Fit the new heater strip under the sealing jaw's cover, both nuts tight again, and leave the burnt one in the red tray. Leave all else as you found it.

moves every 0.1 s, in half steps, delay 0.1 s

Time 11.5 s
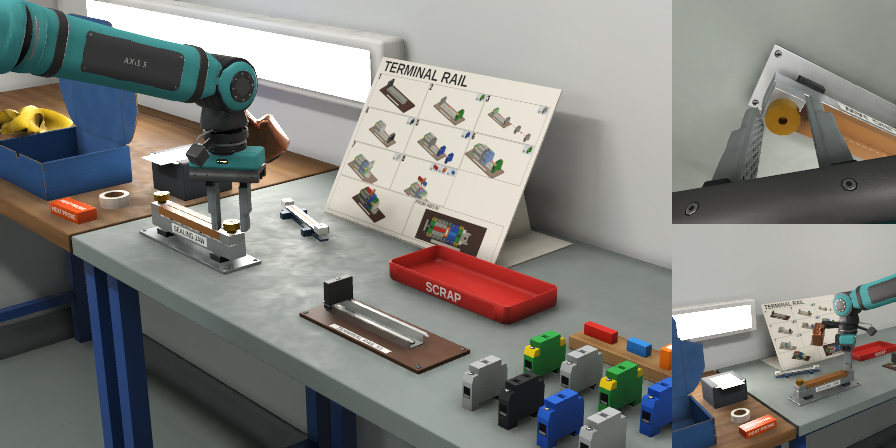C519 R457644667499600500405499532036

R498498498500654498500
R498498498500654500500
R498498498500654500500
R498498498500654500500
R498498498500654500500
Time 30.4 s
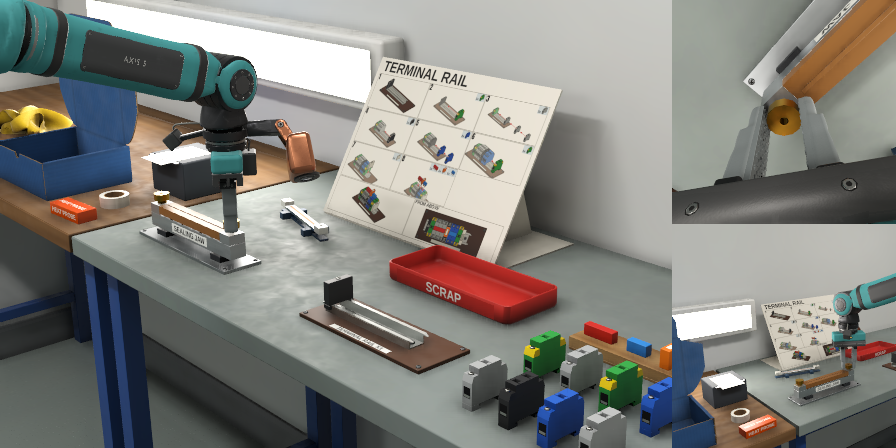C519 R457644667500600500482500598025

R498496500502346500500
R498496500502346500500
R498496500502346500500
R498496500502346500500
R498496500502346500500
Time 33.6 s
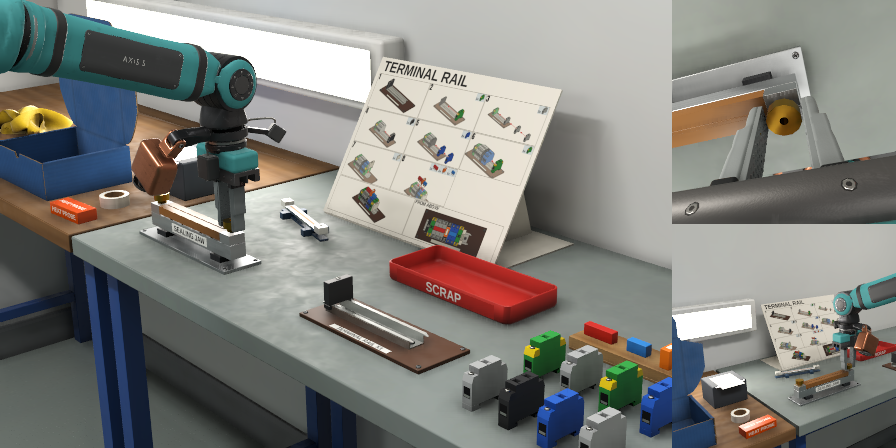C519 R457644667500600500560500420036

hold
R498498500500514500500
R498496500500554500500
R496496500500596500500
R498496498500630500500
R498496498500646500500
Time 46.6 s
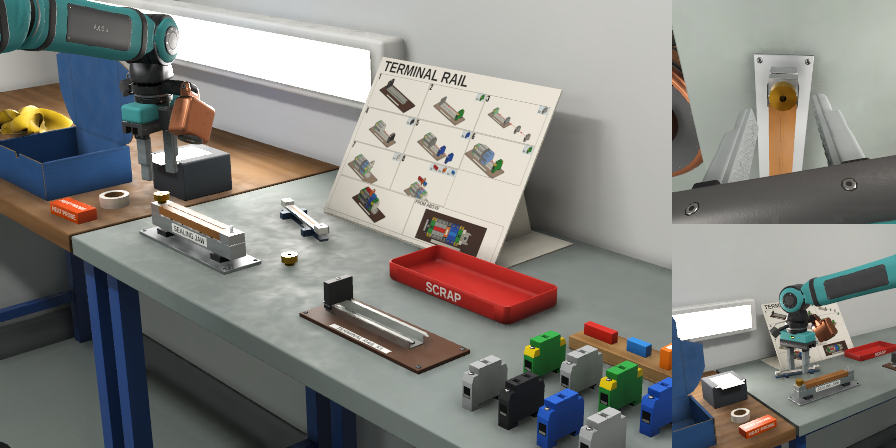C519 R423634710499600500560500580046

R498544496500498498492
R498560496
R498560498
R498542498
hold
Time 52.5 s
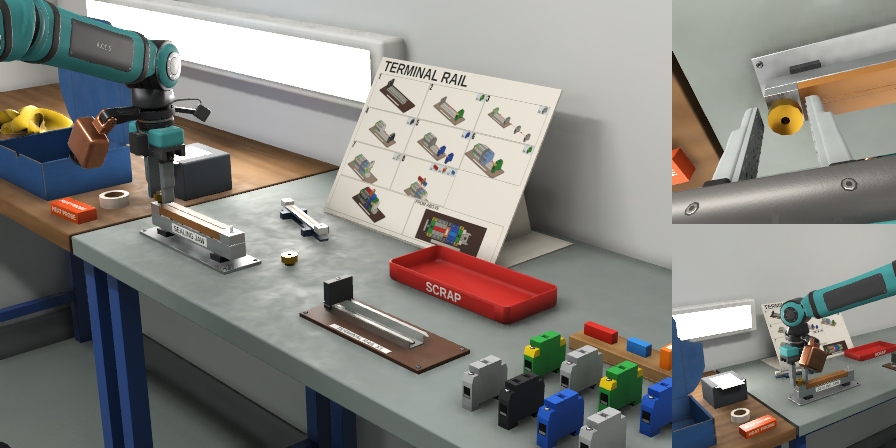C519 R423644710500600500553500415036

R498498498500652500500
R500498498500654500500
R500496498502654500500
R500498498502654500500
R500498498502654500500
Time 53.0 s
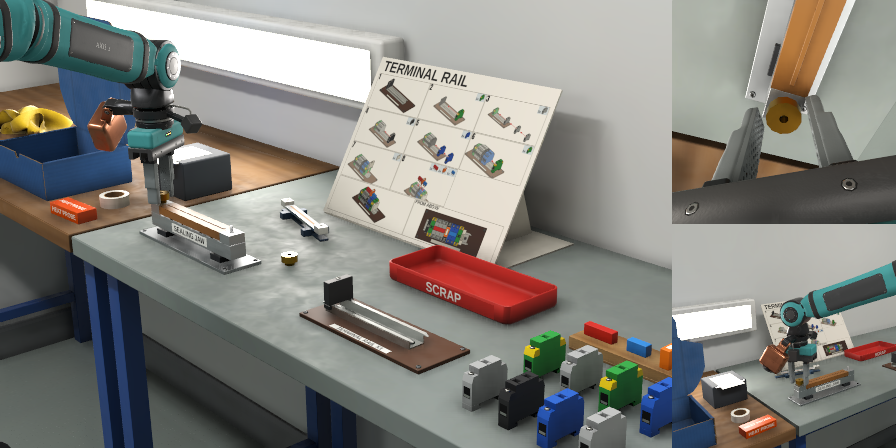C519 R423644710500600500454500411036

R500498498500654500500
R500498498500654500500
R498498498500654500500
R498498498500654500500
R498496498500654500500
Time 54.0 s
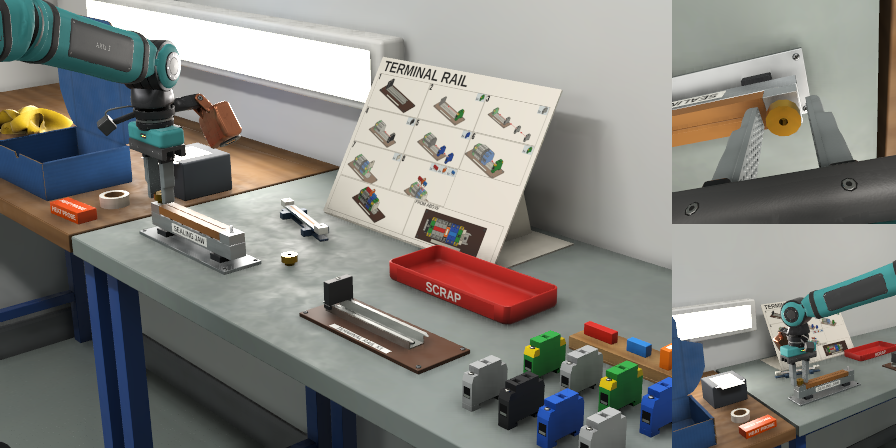C519 R423644710500600500446500584036

R500498500500654500500
R500498498500654500500
R500498498500654500500
R500498498500652500500
R500498498498634500500
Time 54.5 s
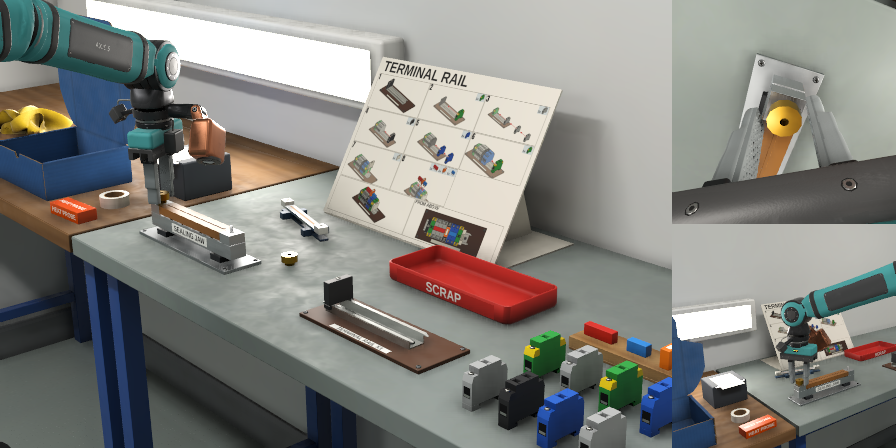C519 R423644710500600501546499589036

R498498498498608502500
R498498498500570502500
R500498498500538500500
hold
R500498500500504500464
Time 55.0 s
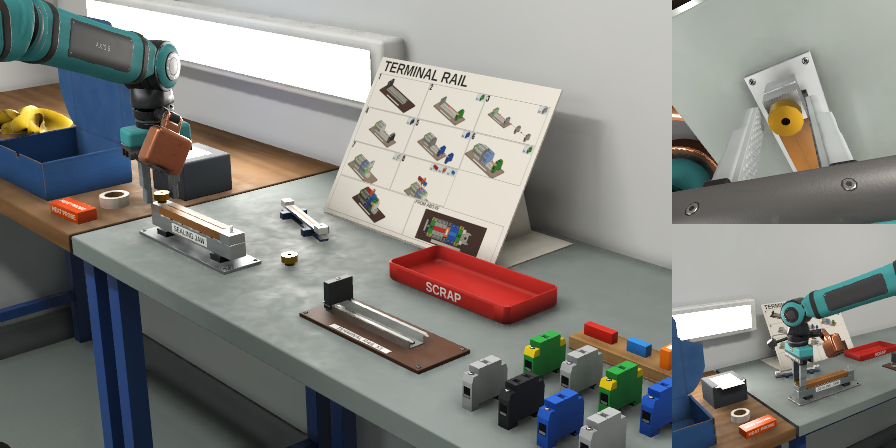C519 R423644710500600500588500548036

hold
hold
R498496498
R498496498500494500500
R498496498500458500500
R498496498500412500500
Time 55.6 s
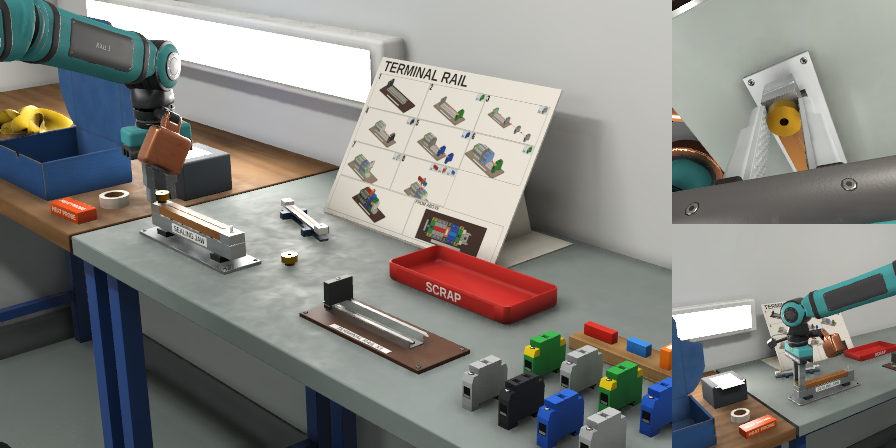C519 R423644710500600500588500548025

R498496498500374500500
R498496498500356500500
R498496498500350500500
R498496498500348500500
R498496498500346500500
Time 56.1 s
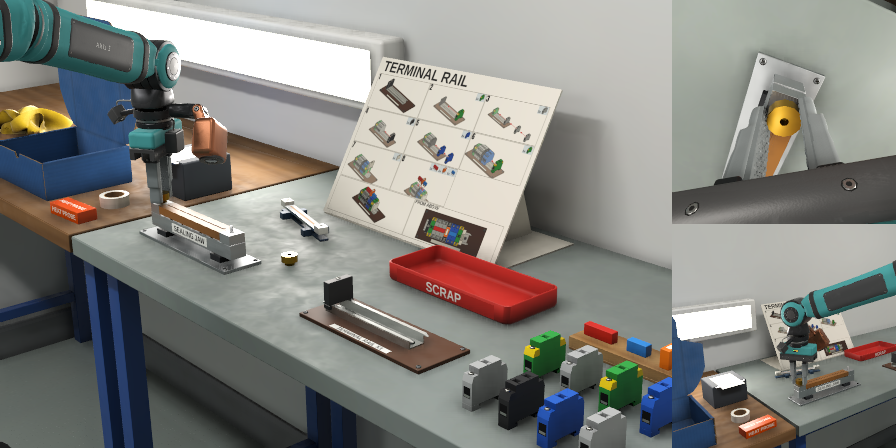C519 R423644710500600500522500598025

R498496500500346500500
R498496500500346500500
R498496500500346500500
R498496500500346500500
R498496500500346500500
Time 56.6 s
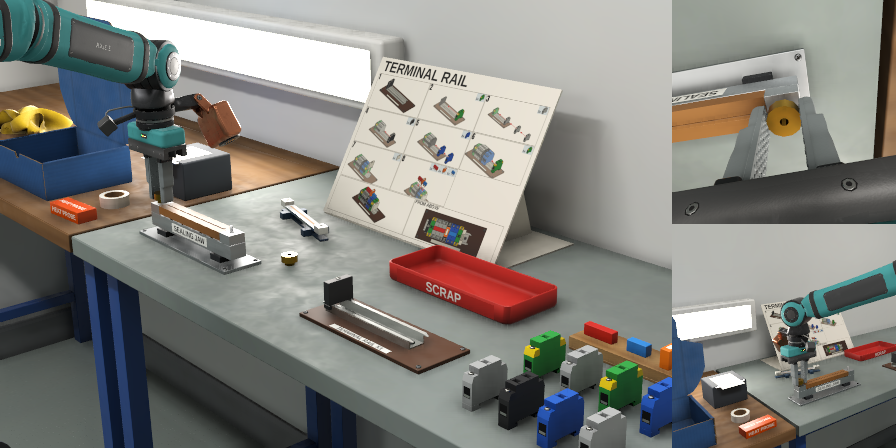C519 R423644710500600500427500568025

R498496500500346500500
R498496500502344500500
R498496500502344500500
R498496500502346500500
R496496500502346500500
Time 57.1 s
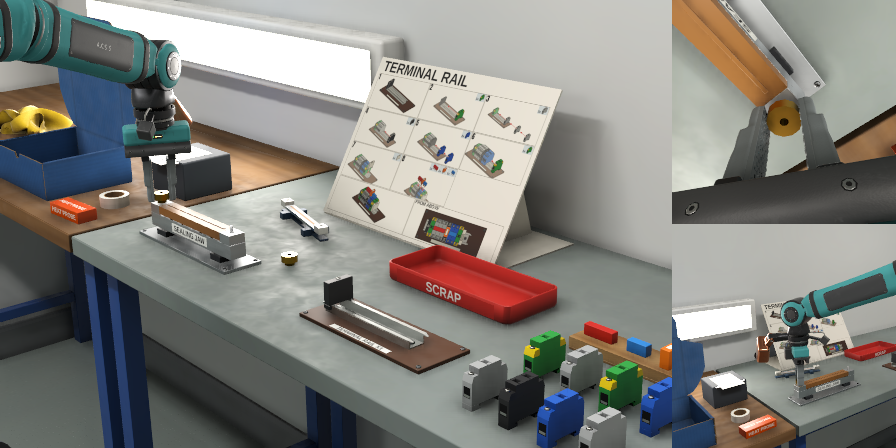C519 R424644710500600500405500470025

R496496500500346500500
R496496500500346500500
R496496500500346500500
R496496500500346500500
R496496500500346500500
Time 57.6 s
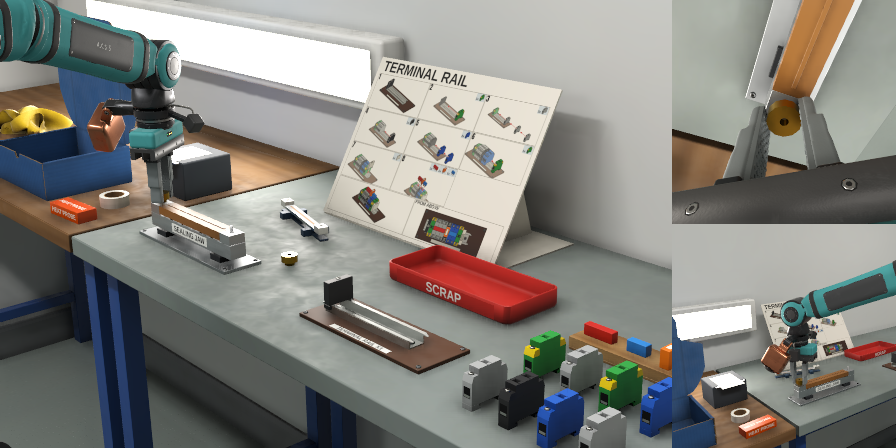C519 R424644710500600500478500402025

R496496500500346500500
R496496500500348500500
R496496498500366500500
R496496498500390500500
R496496498500428500500
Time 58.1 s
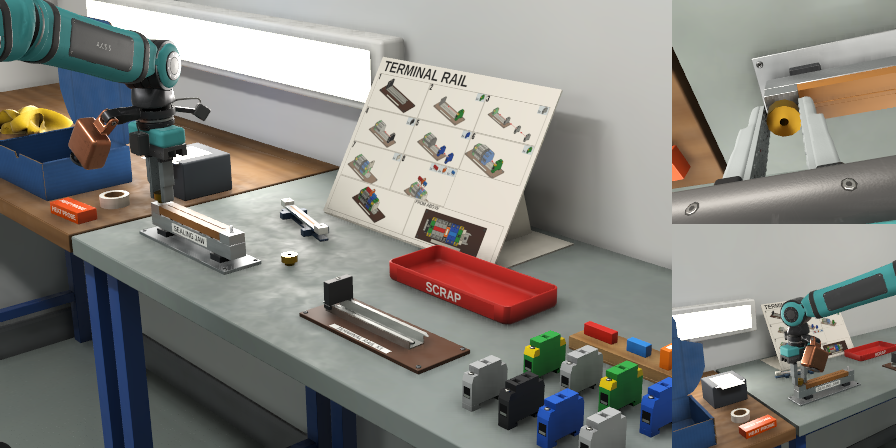C519 R424644710500600500570500429025

hold
hold
hold
hold
hold
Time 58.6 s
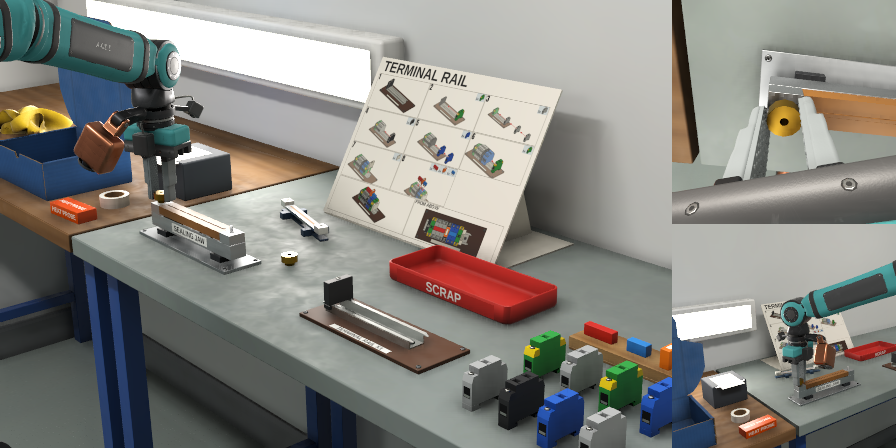C519 R424644710500600500585500447025

R498498498500500500500
hold
hold
hold
R498498498500500500500
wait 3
R498498498500502500511
hold
hold
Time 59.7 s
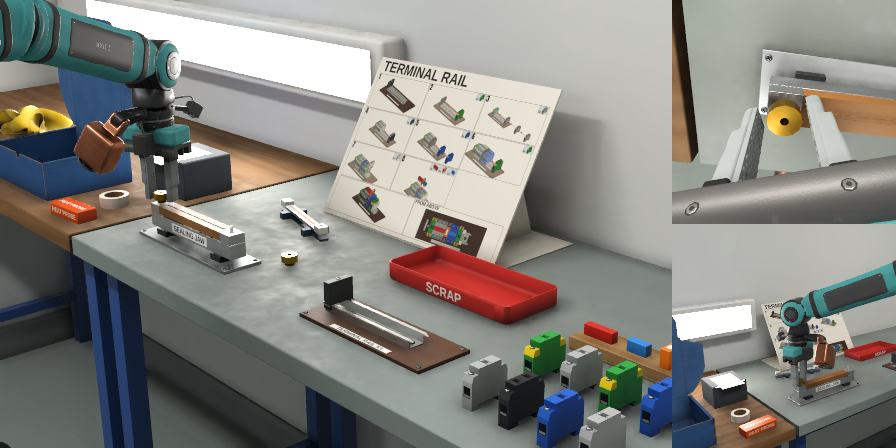C519 R423644710500600500585500448036

R500498500500500500500
R500498498500508500500
R500496498500544500500
R498496498500586500500
R496496498500622500500
R496496498500640500500
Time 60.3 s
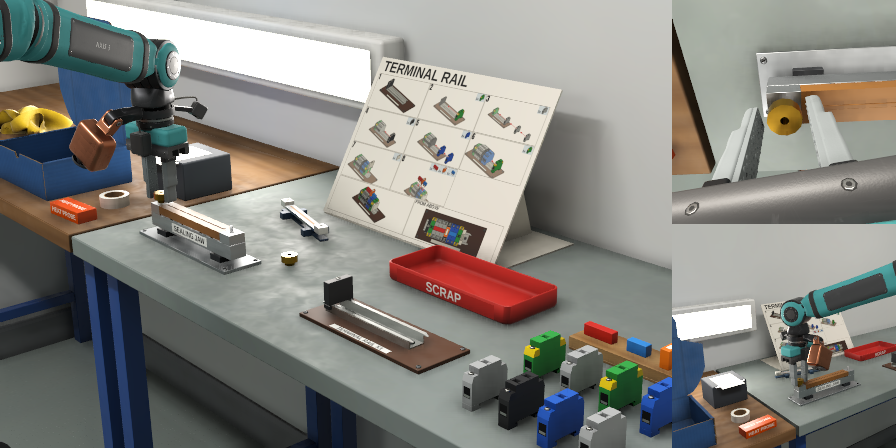C519 R423644710500600500569500428036

R498498498500648500500
R500498498502652500500
R500498498502654500500
R500498498502654500500
R500498498502654500500
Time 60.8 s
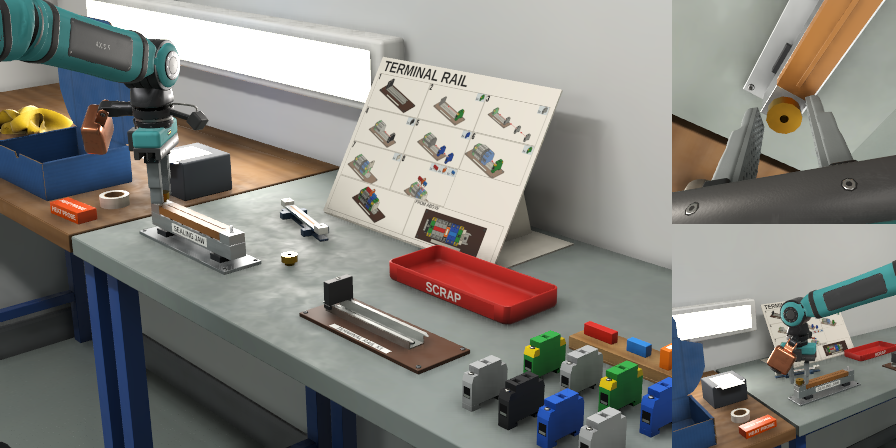C519 R423644710500600500476500403036

R500498498502654500500
R500498498500654500500
R498496498500654500500
R498496498500654500500
R498498498502654500500
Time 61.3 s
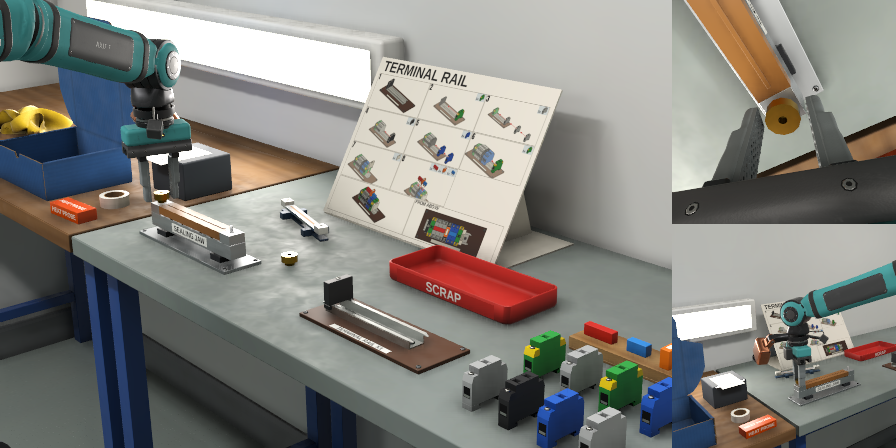C519 R423644710500600500404500473036

R500498498502654500500
R500498498500654500500
R500498500500654500500
R498498500500654500500
R498498500500654500500
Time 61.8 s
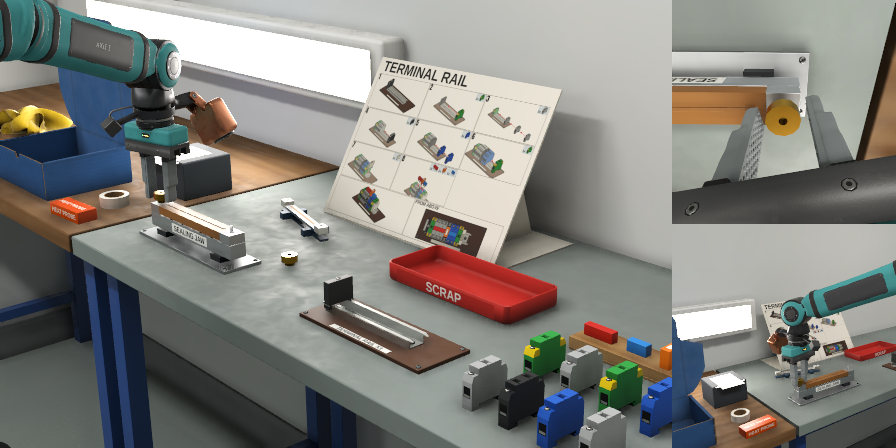C519 R423644710500600500428499570036

R498498498500654500500
R500498498500654500500
R500498498498654500500
R500498498498654500500
R500498498498652500500
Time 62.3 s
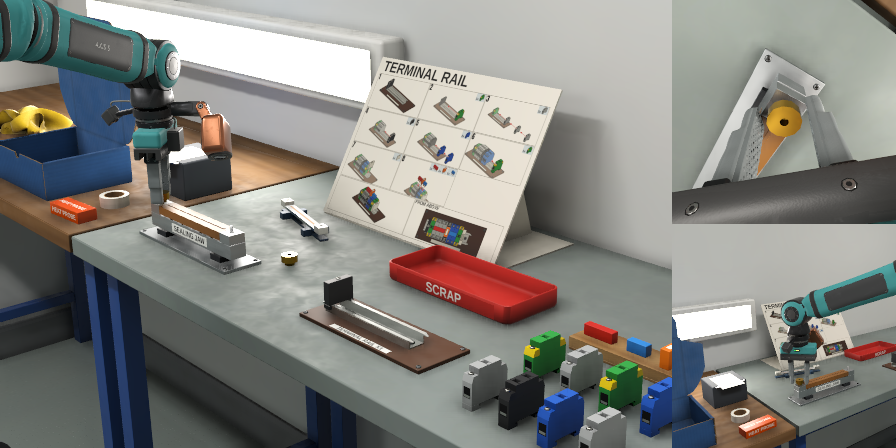C519 R423644710500600501524499597036

R500498498500636500500
R500496498500612500500
R498496498500574500500
R498498500500540500500
hold
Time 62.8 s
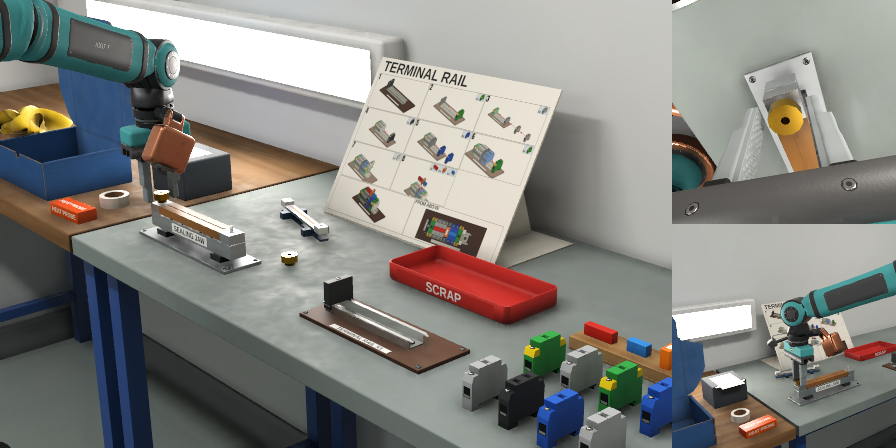C519 R423644710500600500586500551036

R500498500500506500464
hold
hold
hold
R498498496500496500500
R498496496500462500500
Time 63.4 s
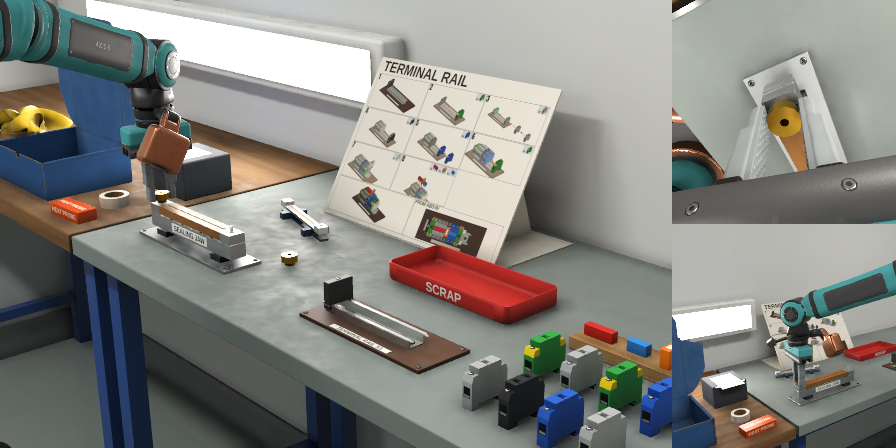C519 R423644710500600500588499547025

R498496496500416500500
R498496496500376500500
R498496496500356500500
R500496498500348500500
R500496498500346500500
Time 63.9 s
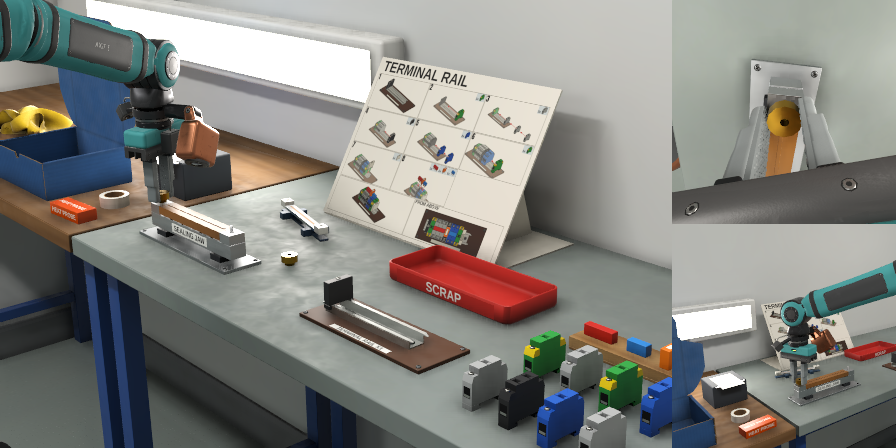C519 R423644710500600501544499590025

R500496498500344500500
R500496500500346500500
R500496500500346500500
R500496500500346498500
R500496500500346498500
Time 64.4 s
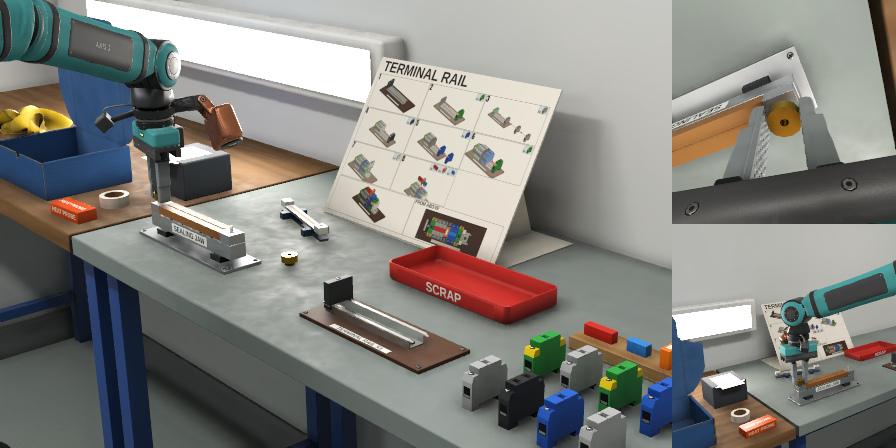C519 R423644710500600500444500583025

R500496502500346498500
R498496502502346500500
R498496502502346500500
R498496502502344500500
R498496502502344500500
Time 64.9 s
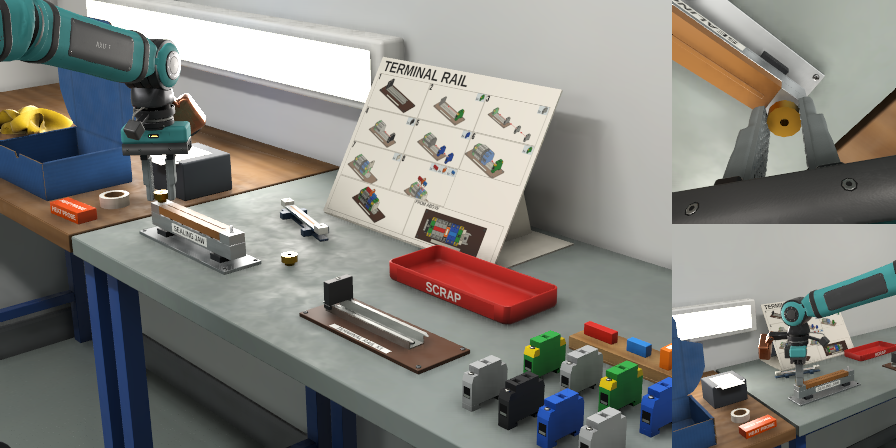C519 R424644710500600500400500493025

R496496502502346500500
R496496502500346500500
R496496502500346500500
R494496502500346500500
R494496500500346502500
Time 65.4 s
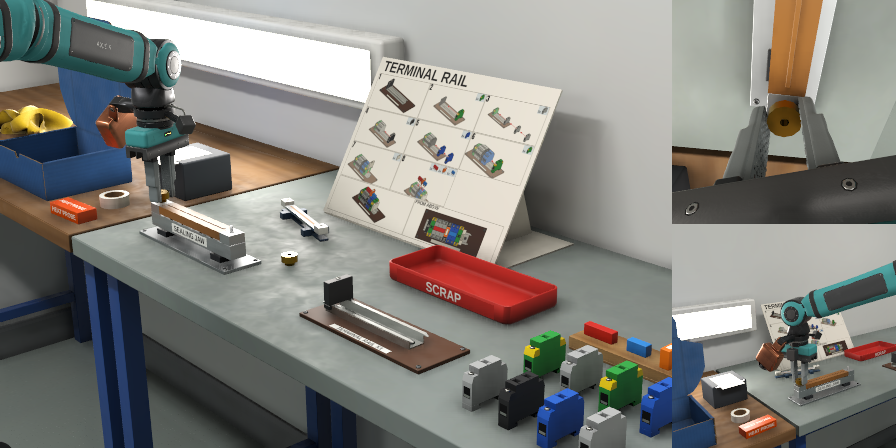C519 R424644710501600500456500410025

R494496500500346502500
R494496500500346502500
R494496500500346502500
R494496498500364500500
R494496498500388500500
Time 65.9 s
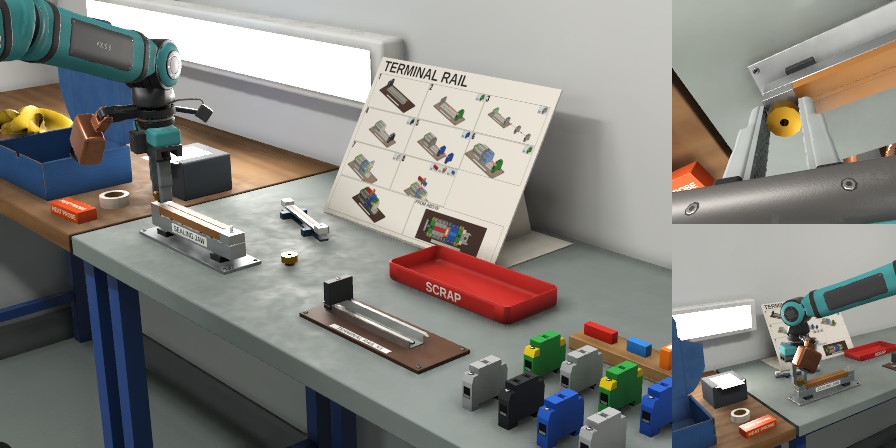C519 R424644710500600501555500417025

R494496498500424500500
hold
hold
hold
hold
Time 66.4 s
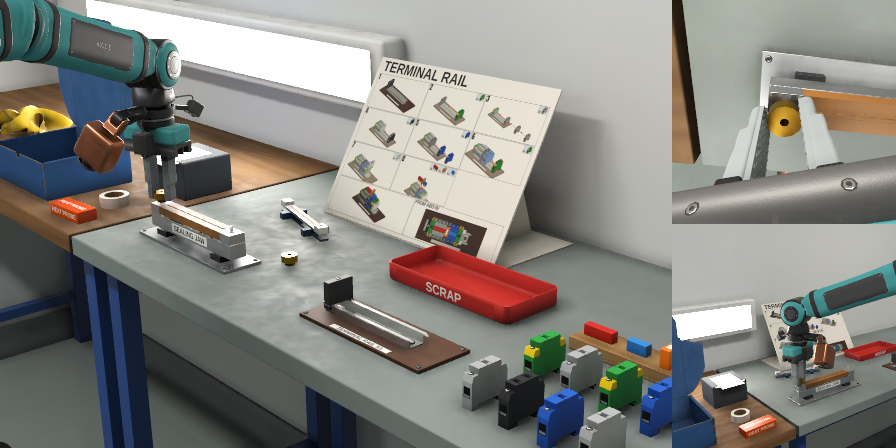C519 R424644710500600501585500447025

hold
R498498498500500500500
hold
hold
hold
R498498498500500500500
hold
hold
hold
R500498498500500500500
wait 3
R500498498500500500511
hold
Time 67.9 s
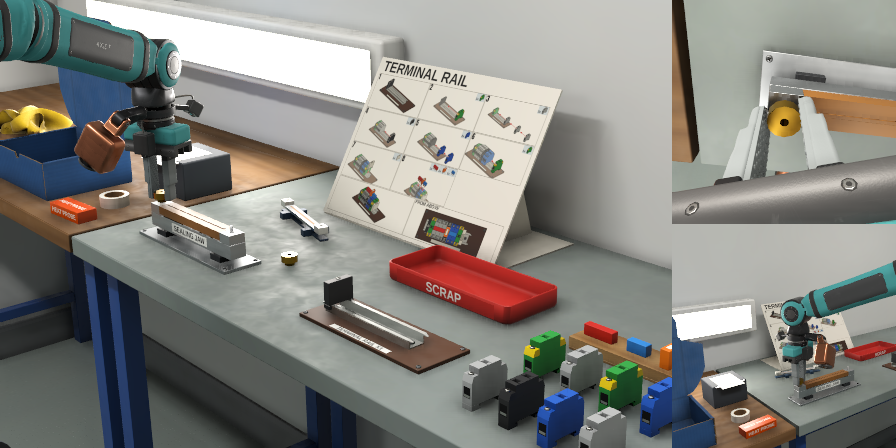C519 R424644710500600501585500448025

R498498498500502500500
R498498498500530500500
R496496498500568500500
R496496498500604500500
R496496498500630500500
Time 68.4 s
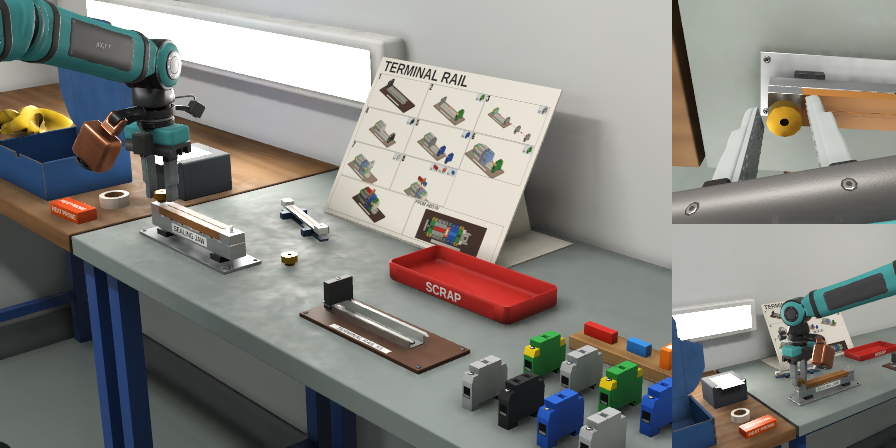C519 R424644710500600501578500438036

R498498498500644502500
R498498498500650502500
R500498498500652502500
R500498498500654500500
R500498498500654500500
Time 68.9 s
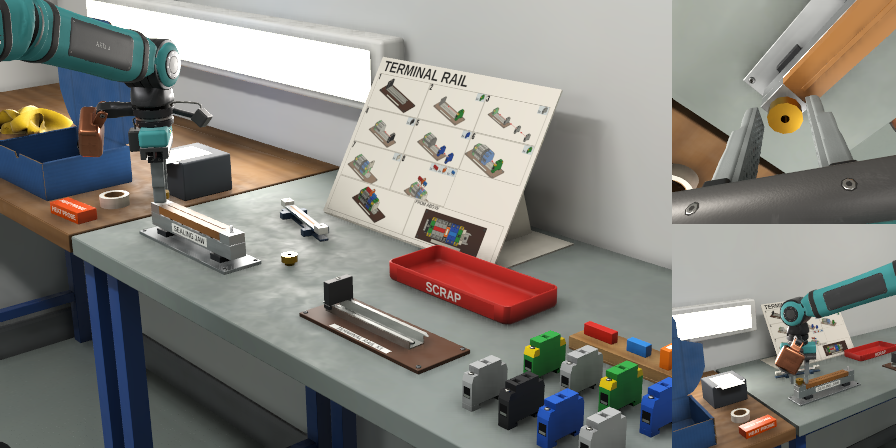C519 R423644710500600500496500400036

R500498498500654500500
R498498498502654500500
R498498498502654500500
R498498498500654500500
R500498498500654500500
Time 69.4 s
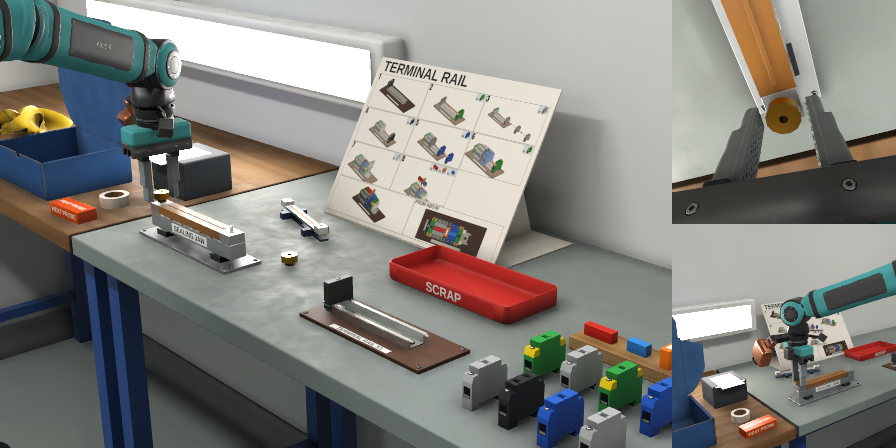C519 R423644710500600500412500453036

R500498498500654500500
R500498498500654498500
R498498498500654498500
R498498498500654500500
R498498498500654500500
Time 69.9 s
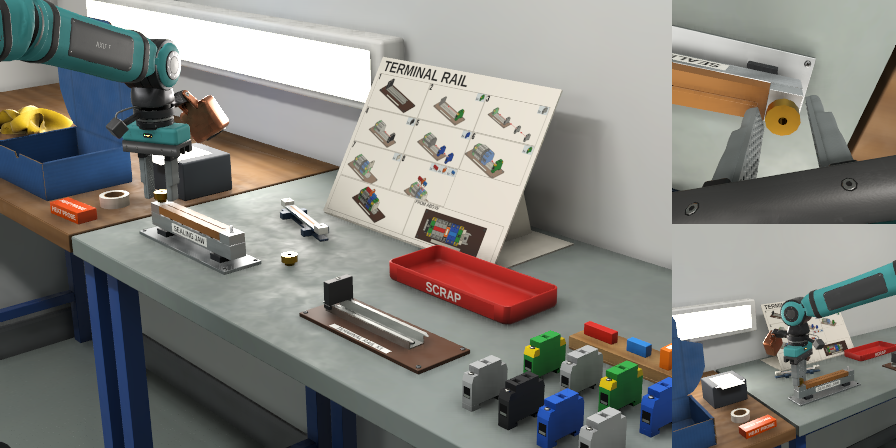C519 R423644710500600500415500553036

R500498498500654500500
R500498498500654500500
R500498500500654500500
R500498500500654500500
R500498500498654500500
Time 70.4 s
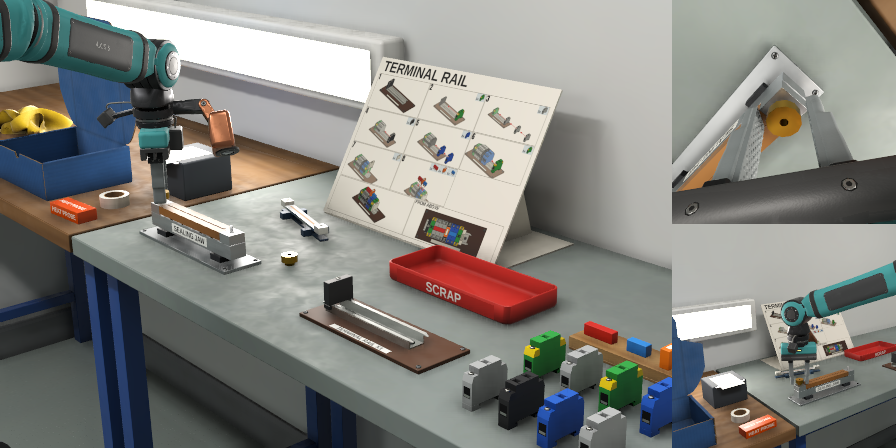C519 R423644710500600501504499600036

R500498498498646500500
R498498498500624500500
R498498498500594500500
R498498498500556500500
R500498498500528502500
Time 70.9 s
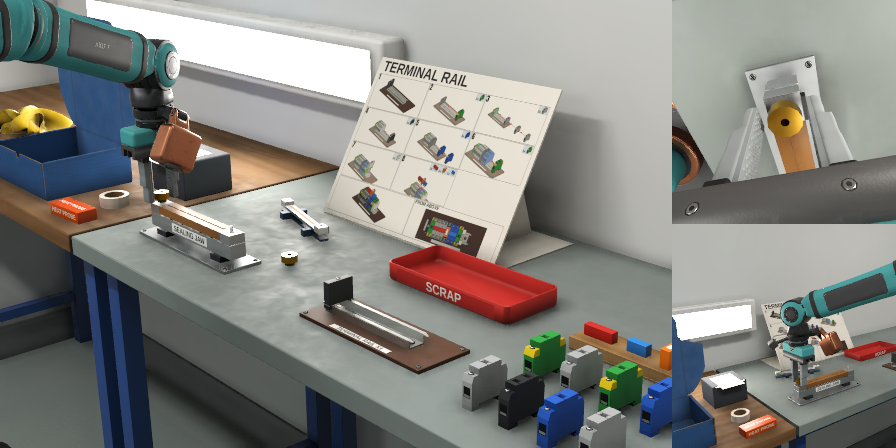C519 R423644710501600500582499557036

hold
R500498498500502500464
R500498498500500500500
hold
hold
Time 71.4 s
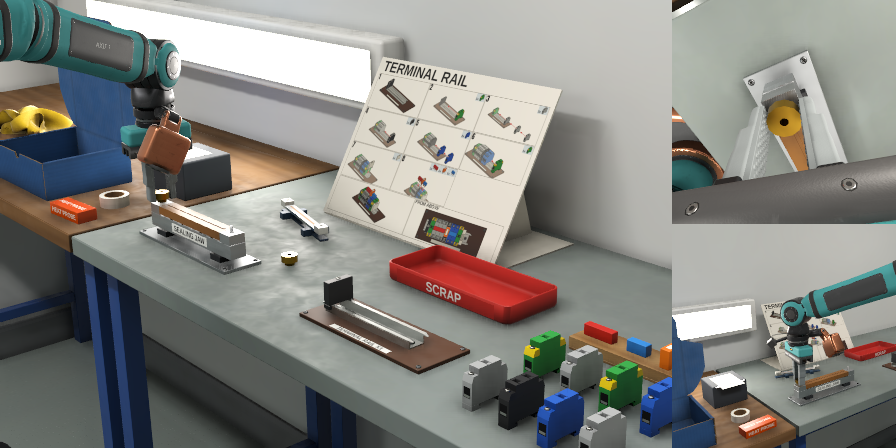C519 R423644710500600500588500547025

R498498498500482500500
R498498498500440500500
R498496498500396500500
R498496498500364500500
R498496498500350500500
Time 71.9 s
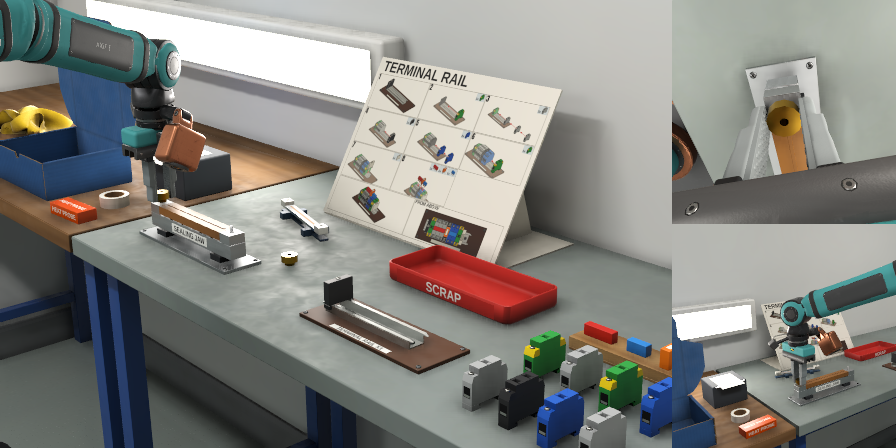C519 R423644710500600500568500573025

R498496498500348500500
R498496498500346500500
R498496500500346500500
R498496500500346500500
R498496500502346500500
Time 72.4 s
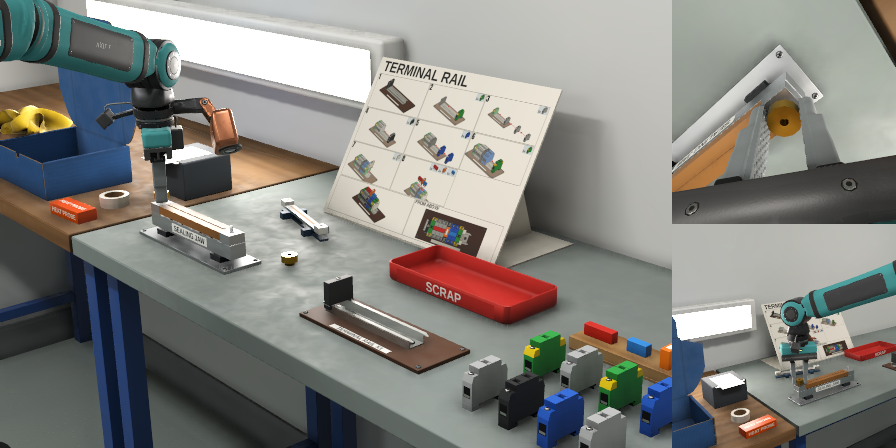C519 R423644710500600500472500596025

R498496500502346500500
R498496500502346500500
R498496500502346500500
R498496500502346500500
R498496500502346500500
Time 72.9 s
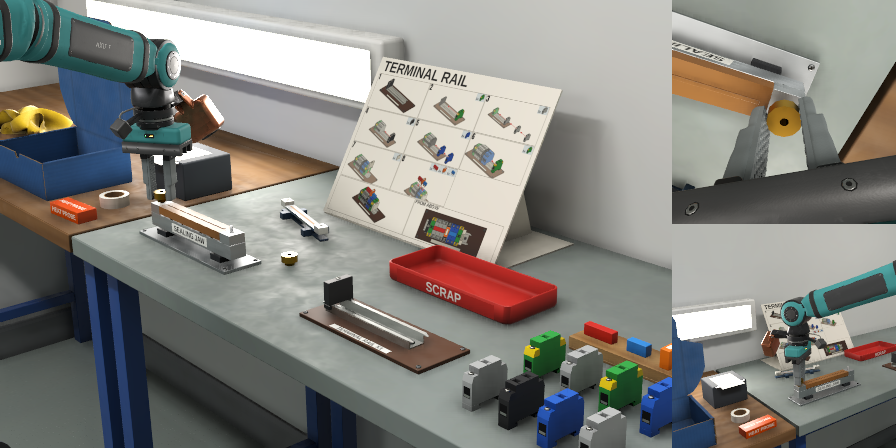C519 R423644710500600500403500524025

R498496500500346500500
R496496500500346500500
R496496500500346500500
R496496500500346500500
R496496500500346500500
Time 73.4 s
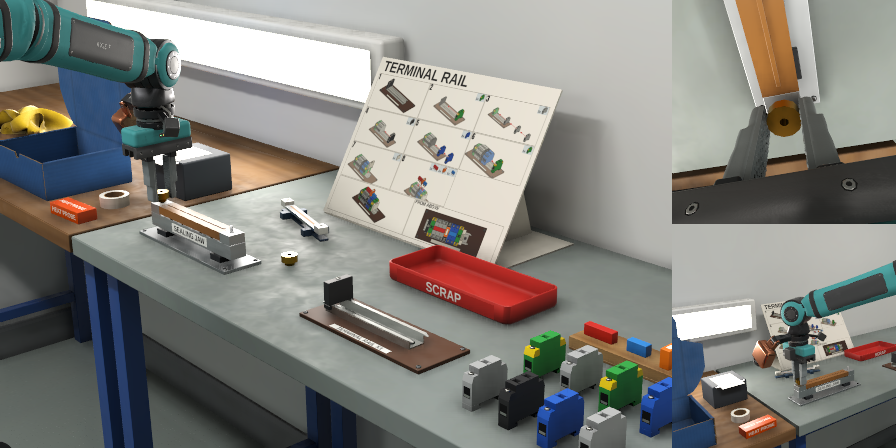C519 R424644710500600500430500428025

R496496500500346500500
R496496500500346500500
R496496500500346500500
R496496500500346500500
R496496500500354500500
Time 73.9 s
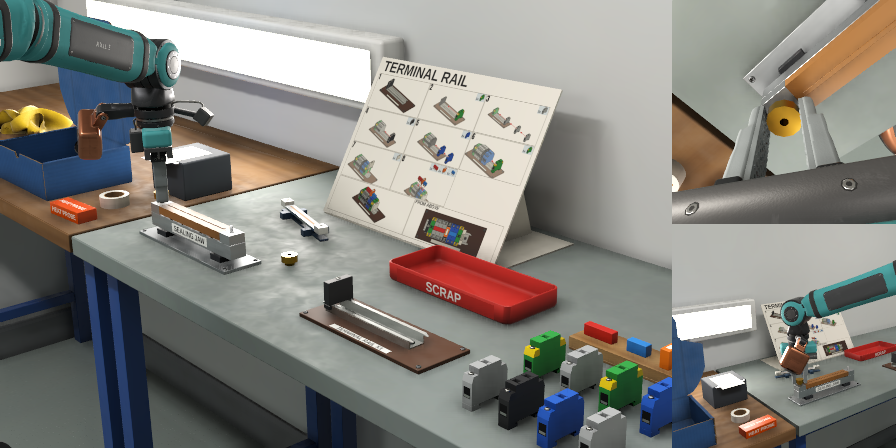C519 R424644710501600500527500404025

R496496498500374500500
R496496498500404500500
R496496498500442500500
hold
hold
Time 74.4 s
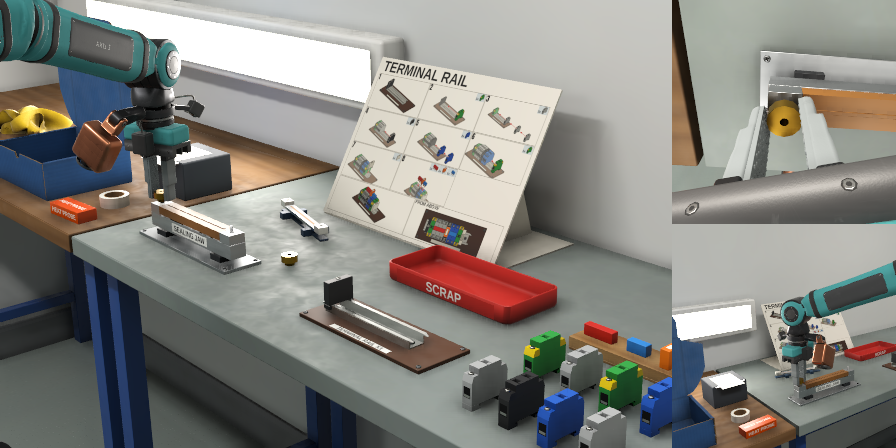C519 R424644710500600500584500445025

hold
hold
R498498498500500500500
hold
hold
hold
R500498498500500500500
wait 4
R498498498500500500511
hold
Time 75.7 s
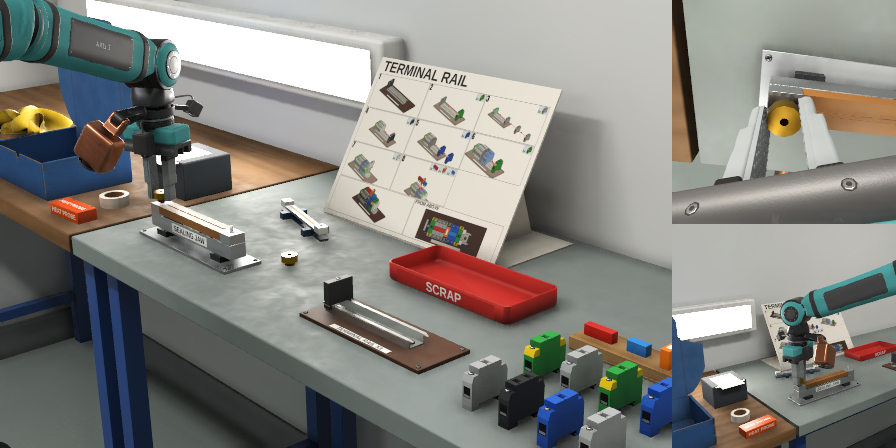C519 R424644710500600500585500448025

hold
hold
R500498498500520500500
R498496498500562500500
R498496498500602502500
